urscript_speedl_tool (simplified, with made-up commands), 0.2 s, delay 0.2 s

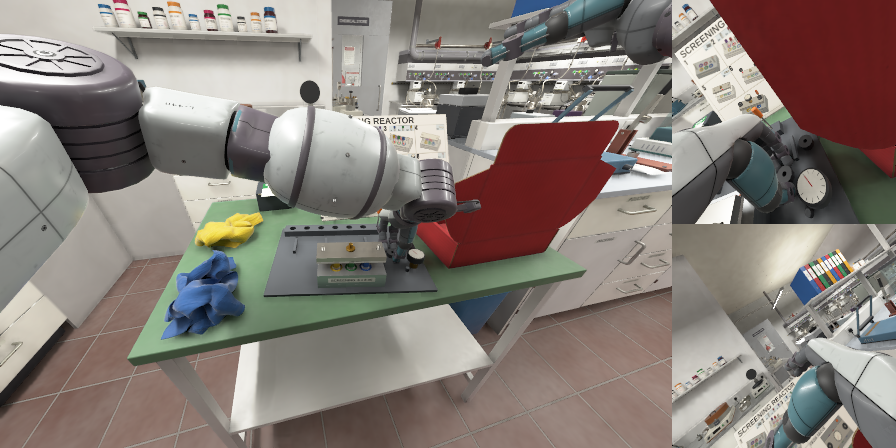R 267 -47 444, -71 26 66, 61 -24 75, 119, tips 21 -14 152, 30 130 154, 6 130 155. L 149 376 460, 0 100 0, 20 0 -98, 25, tips 22 -35 153, 34 -80 155, 9 -80 154. Camera 405, 0 54 84, 100 0 0

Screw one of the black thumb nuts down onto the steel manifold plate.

right: speedl(in_tool([0.000, 0.000, 0.000, 0.00, 0.00, 0.00]), a=5)
right: rq_move(0)
right: set_thumb([0.000, 0.000, 0.000])
right: set_index([0.000, 0.000, 0.000])
right: set_middle([0.000, 0.000, 0.000])
left: speedl(in_tool([0.000, 0.000, 0.000, 0.00, 0.00, 0.00]), a=5)
left: rq_move(211)
left: set_thumb([0.000, -0.003, -0.002])
left: set_index([-0.002, -0.002, -0.001])
left: set_middle([0.000, 0.001, -0.001])
